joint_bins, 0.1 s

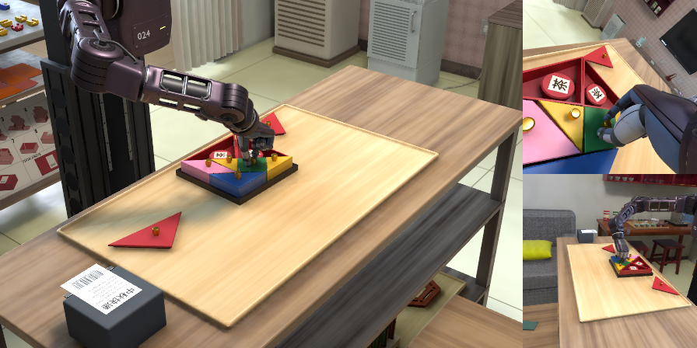R joints 85 39 -105 84 125 -53 -69, 493 -86 58, -1 0 -100, -13 99 0, 6, tips 13 24 104, 13 49 105, 5 37 56, -8 35 50, -18 34 45. Torso joints 617. Base. Camera 1377 -1167 838, -54 68 -51, 79 62 -1

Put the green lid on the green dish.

129 129 128 129 128 127 129 64 128 125 128 128 132 128 128 128 129 128 128 129 128 128 129 128 128 128 128
